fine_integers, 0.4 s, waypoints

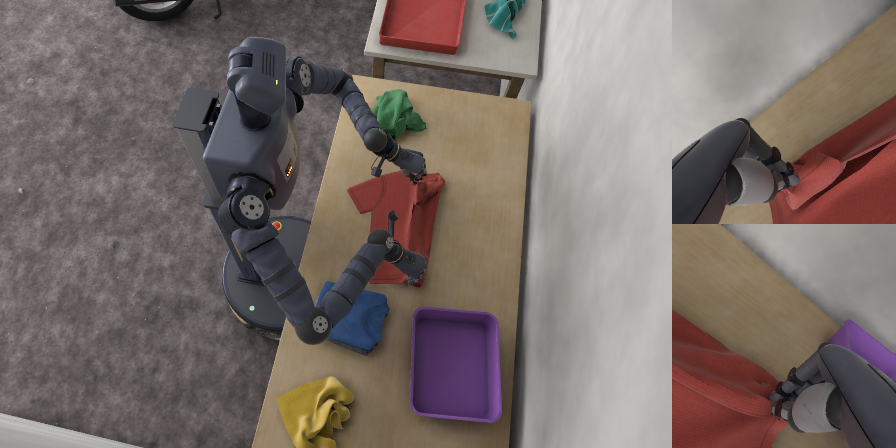R 515 -134 839, 0 0 -100, 100 -1 0, 0, tips 15 42 125, 21 52 126, 4 50 126, -12 47 121, -28 49 110. L 480 166 876, 21 0 -98, -98 1 -21, 0, tips 12 -48 123, 21 -44 124, 2 -48 126, -12 -46 122, -28 -49 109. Base. Camera 453 -776 2382, -12 44 -89, 98 21 -2
51483,-13422,83946,-22353,-22048,70,0,1451,4188,12485,2078,5247,12622,364,5045,12603,-1234,4678,12124,-2796,4923,10966,47965,16605,87568,-20951,21223,-2299,0,1181,-4819,12343,2111,-4444,12361,177,-4849,12612,-1208,-4638,12166,-2782,-4899,10872,0,0,0

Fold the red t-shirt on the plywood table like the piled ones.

53262,-13758,84795,-22347,-22054,58,0,1958,7838,10551,1853,3122,11621,490,3934,12022,-1231,4660,12115,-2788,4919,10966,50079,15938,89202,-21119,21416,-1955,0,1948,-8079,10511,1861,-2795,11453,562,-3689,11961,-1207,-4640,12169,-2778,-4904,10871,-3,1,4
